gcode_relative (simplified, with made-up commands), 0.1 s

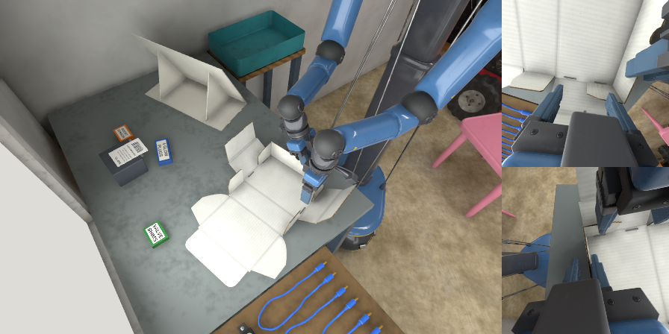R 469 19 923, -7 48 -87, 99 13 0, 24. L 544 93 936, -1 0 -100, -99 -13 1, 81. Base. Camera 1009 318 1720, -39 -44 -81, -74 67 0

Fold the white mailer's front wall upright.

T1 G91 G1 X0.1 Y0.3 Z-1.2
T2 G91 G1 X0.0 Y0.0 Z0.0 A0.0 B0.0 C0.0 S82.0
